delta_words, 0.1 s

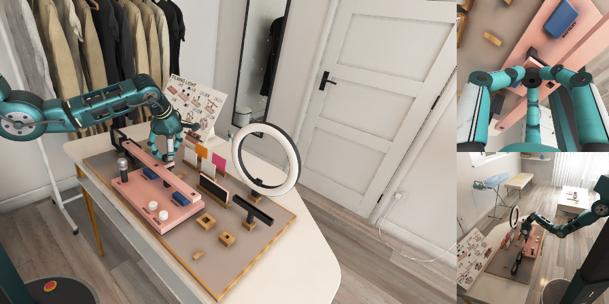R -156 428 663, -1 100 -1, -57 -1 -82, 25, tips 0 -21 152, 17 10 151, -18 10 152. Base. Camera 595, 6 51 86, 99 -11 0

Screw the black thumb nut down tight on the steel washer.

R up 1 away 2 tipaway 1 ccw 13 open 2t500498500i500500500m500501500 B500500500
